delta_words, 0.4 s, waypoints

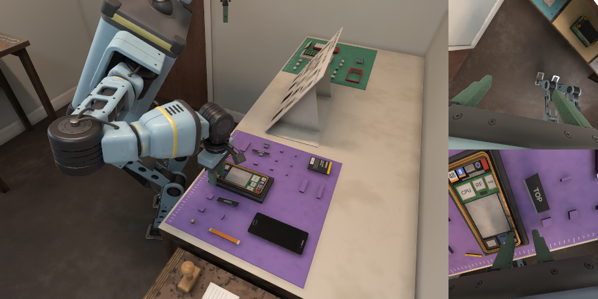R -21 650 588, 0 100 0, -52 0 -85, 32. L 6 480 1451, 0 100 0, 1 0 -100, 110. Base. Camera 689, 0 68 74, 100 0 0

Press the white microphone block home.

R right 10 down 2 near 5 ccw 4 L right 0 B500500500
